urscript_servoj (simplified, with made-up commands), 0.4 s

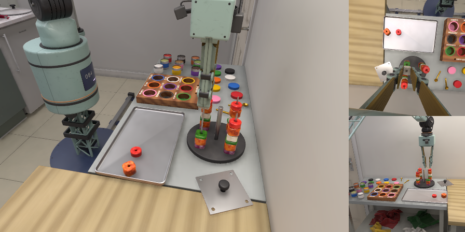R joints 32 41 86 0 53 -27, 760 -461 1060, 0 0 -100, 8 100 0, 28. Torso joints 153. Camera 768 -981 1365, -14 79 -59, 98 18 1
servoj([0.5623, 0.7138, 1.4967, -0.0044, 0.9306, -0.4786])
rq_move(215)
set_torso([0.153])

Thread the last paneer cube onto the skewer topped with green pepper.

servoj([0.5623, 0.7417, 1.5184, -0.0047, 0.8806, -0.4782])
rq_move(218)
